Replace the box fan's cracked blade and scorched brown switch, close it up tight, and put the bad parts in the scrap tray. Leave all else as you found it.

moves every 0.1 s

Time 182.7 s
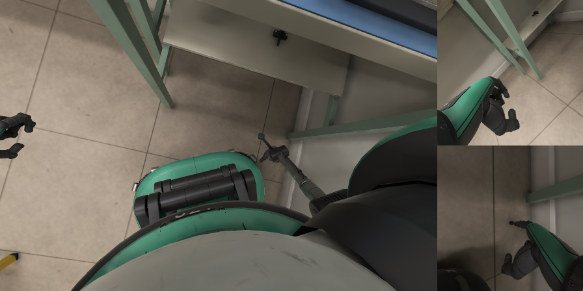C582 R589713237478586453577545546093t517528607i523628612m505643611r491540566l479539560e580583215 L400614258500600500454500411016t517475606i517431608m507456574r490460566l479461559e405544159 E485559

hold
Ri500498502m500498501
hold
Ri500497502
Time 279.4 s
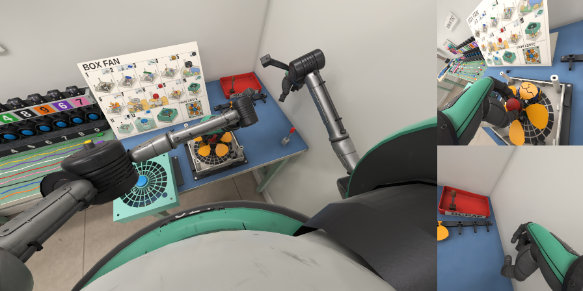C559 R561613372500600500538500593018t517524606i517570608m506544574r490540566l479539559e583590274 L494629337500600500592500461023t515472624i524434626m506434625r490458556l478458551e448571279 E485559

Lt503478493i498513496m500512496
L501499499500501500500t501491498i499505499m500505499e499495503
Lt499500500i500499500m500499500e497493504
L501499499500505500500t499501500i500499500
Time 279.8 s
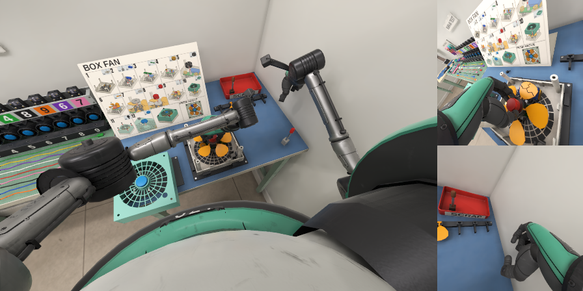C559 R561613372500600500538500593018t517524606i517570608m506544574r490540566l479539559e583590274 L494629337500600500591500459026t516473624i524432626m506432626r490458556l478458551e448570280 E485559

L501500500500524500500t499502500i500499500m500499500e476495503
L500500499500546500500t500502500i500499500m500498500
L499500499500557500500t500505499i500496499m500496499r500500501l500500501
L499500499500559500500t500505500m500496499r500500503l500502504
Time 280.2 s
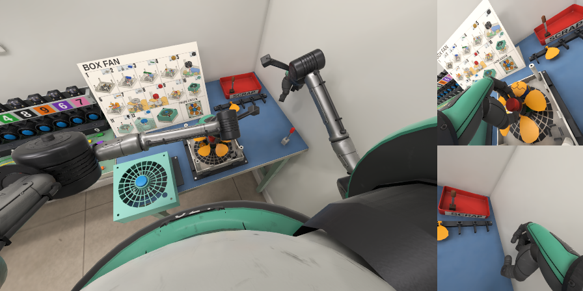C559 R561613372500600500538500593018t517524606i517570608m506544574r490540566l479539559e583590274 L494629337500600500546500411033t515477624i524429625m506428626r490458557l478458551e432567281 E485559

L498500498500559500500m501497499r500501503l500501503
L498500498500559499500t500501500m501500500r500502506l501502505e452476492
L498500499500559499500l500500503
L497500500500557499500i500501500m500501500r500500504l500500503e473467501
